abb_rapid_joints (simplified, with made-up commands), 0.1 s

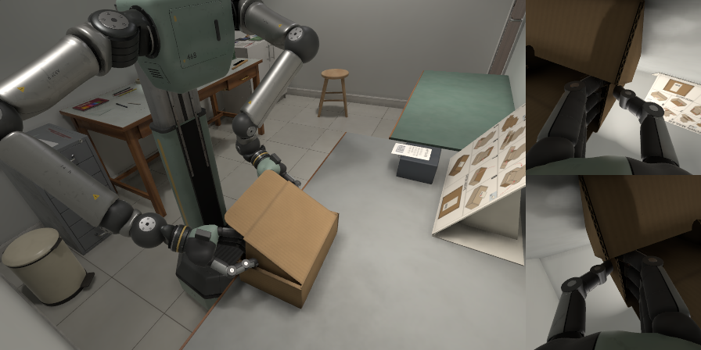R joints 55 75 -109 100 30 7 -6, 567 -340 874, 80 49 -34, -44 87 23, 0, tips 0 -8 143, 23 5 146, 0 6 147, -23 8 146. L joints 81 -13 -132 94 -59 -81 112, 532 -116 873, 91 -24 -35, 17 96 -23, 0, tips 0 7 143, 23 -6 147, 0 -7 146, -23 -9 146. Torso joints 767. Base. Camera 874 -616 1388, -55 61 -58, 78 62 -9
T_ROB_R: MoveAbsJ [54.6,75.4,-109.3,99.5,29.6,6.8,-5.9], v10, fine, tool0;
T_ROB_R: g_MoveTo 0.0;
T_ROB_R: Set_thumb [0.0,-8.2,142.9];
T_ROB_R: Set_index [23.0,5.1,146.3];
T_ROB_R: Set_middle [0.0,6.2,146.5];
T_ROB_R: Set_ring [-23.0,7.7,146.2];
T_ROB_L: MoveAbsJ [81.1,-12.7,-131.6,94.4,-58.6,-81.2,112.3], v10, fine, tool0;
T_ROB_L: g_MoveTo 0.0;
T_ROB_L: Set_thumb [0.0,7.2,143.4];
T_ROB_L: Set_index [23.0,-5.6,147.2];
T_ROB_L: Set_middle [0.0,-7.4,146.4];
T_ROB_L: Set_ring [-23.0,-9.0,146.1];
Set_torso [767.5];
Set_base [0.0,0.0,0.0];

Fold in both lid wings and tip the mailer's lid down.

T_ROB_R: MoveAbsJ [54.7,75.5,-109.3,99.6,29.2,7.0,-5.6], v20, fine, tool0;
T_ROB_R: Set_thumb [0.0,-3.7,140.4];
T_ROB_R: Set_index [23.0,1.6,144.8];
T_ROB_R: Set_middle [0.0,1.7,144.5];
T_ROB_R: Set_ring [-23.0,2.7,144.2];
T_ROB_L: MoveAbsJ [81.6,-12.9,-132.2,94.6,-58.0,-80.3,112.5], v30, fine, tool0;
T_ROB_L: Set_thumb [0.0,1.2,140.9];
T_ROB_L: Set_index [23.0,-2.1,145.8];
T_ROB_L: Set_middle [0.0,-3.0,144.9];
T_ROB_L: Set_ring [-23.0,-3.5,144.1];
Set_base [0.0,0.1,0.0];
